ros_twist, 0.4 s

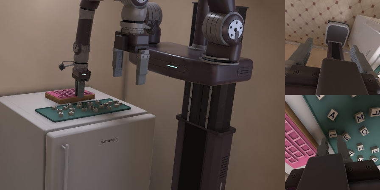R 112 -560 60, 0 -1 -100, 21 98 -1, 25. L 391 134 321, 0 0 -100, 0 -100 0, 94. Base. Camera 1075 960 554, -65 -72 -26, -76 65 8

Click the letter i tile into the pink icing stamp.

right_twist: {linear: {x: 0.001, y: 0.004, z: -0.073}, angular: {x: 0.00, y: 0.00, z: 0.00}}
right_gripper: {position: 0.025}
left_twist: {linear: {x: 0.000, y: 0.000, z: 0.000}, angular: {x: 0.00, y: 0.00, z: 0.00}}
left_gripper: {position: 0.094}
cmd_vel: {linear: {x: 0.000, y: 0.000}, angular: {z: 0.000}}
